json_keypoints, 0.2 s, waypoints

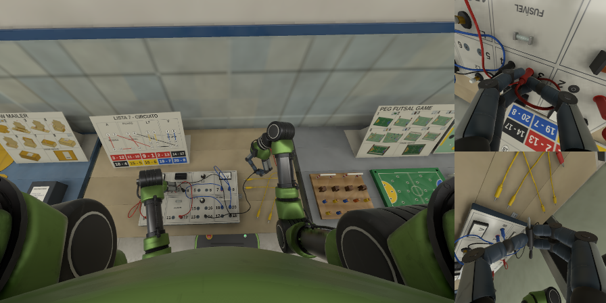R 380 -133 171, -51 3 -86, -62 -71 34, 7, tips 0 -12 128, 12 12 130, -12 11 130. L 335 268 59, 17 -34 -93, -13 92 -36, 0, tips 0 1 141, 12 -17 149, -12 -1 143. Base. Head 0 62. Camera 94 -1 905, 47 0 -88, 0 -100 0
{"right": {"points": [440.4, -137.3, 274.1, 387.8, -123.8, 166.2, 371.3, -142.7, 175.2], "thumb": [0.0, -12.0, 127.6], "index": [11.5, 12.3, 130.3], "middle": [-11.5, 11.2, 129.9]}, "left": {"points": [314.3, 308.4, 169.8, 333.4, 277.0, 55.2, 335.9, 258.5, 62.4], "thumb": [0.0, 1.2, 140.5], "index": [11.5, -16.8, 149.1], "middle": [-11.5, -1.2, 142.7]}, "base": [0.0, 0.0, 0.000], "head": [0.000, 1.082]}

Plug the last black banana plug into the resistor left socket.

{"right": {"points": [440.8, -136.7, 274.2, 386.2, -125.7, 167.5, 373.8, -139.9, 174.2], "thumb": [0.0, -7.2, 124.8], "index": [11.5, 8.3, 128.4], "middle": [-11.5, 6.4, 127.2]}, "left": {"points": [313.9, 307.8, 169.9, 331.9, 283.9, 52.4, 336.4, 251.6, 64.8], "thumb": [0.0, 18.2, 145.5], "index": [11.5, -17.8, 147.1], "middle": [-11.5, -17.2, 146.7]}}
